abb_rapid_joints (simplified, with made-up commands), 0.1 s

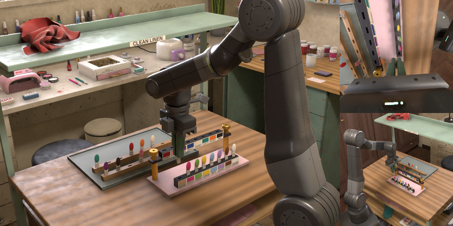R joints -31 22 95 0 63 104, 450 154 121, 0 0 -100, -96 -28 0, 5. Torso joints 406. Base. Camera -573 523 706, 87 -29 -39, -33 -94 -3
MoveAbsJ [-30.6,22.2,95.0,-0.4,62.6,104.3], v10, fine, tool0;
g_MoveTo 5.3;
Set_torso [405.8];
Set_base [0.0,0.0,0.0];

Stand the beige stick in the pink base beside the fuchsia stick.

MoveAbsJ [-31.6,23.7,98.9,-0.2,57.3,105.2], v300, fine, tool0;
g_MoveTo 0.3;
Set_base [-0.1,0.0,0.0];
